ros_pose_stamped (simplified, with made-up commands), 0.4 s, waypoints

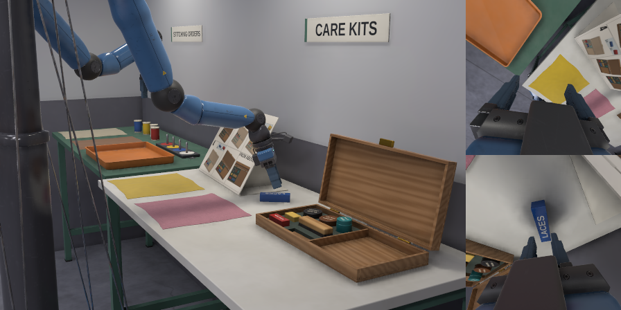R 507 -476 63, 15 -30 -94, 90 44 0, 32. L 623 138 312, 0 0 -100, 0 -100 0, 94. Base. Camera -1067 -1305 525, 83 53 -20, 54 -84 0
right_pose: {position: {x: 0.5075, y: -0.4759, z: 0.0634}, orientation: {x: 0.519, y: 0.837, z: -0.089, w: 0.147}}
right_gripper: {position: 0.0320}
left_pose: {position: {x: 0.6230, y: 0.1377, z: 0.3118}, orientation: {x: -1.000, y: 0.000, z: 0.000, w: 0.000}}
left_gripper: {position: 0.0940}
base: {forward: 0.0000, left: 0.0000, turn_left: 0.000}

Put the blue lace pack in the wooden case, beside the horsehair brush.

right_pose: {position: {x: 0.5085, y: -0.4750, z: 0.0270}, orientation: {x: 0.519, y: 0.837, z: -0.089, w: 0.147}}
right_gripper: {position: 0.0486}
left_pose: {position: {x: 0.6230, y: 0.1376, z: 0.3119}, orientation: {x: -1.000, y: 0.000, z: 0.000, w: 0.000}}
base: {forward: 0.0000, left: -0.0002, turn_left: 0.000}
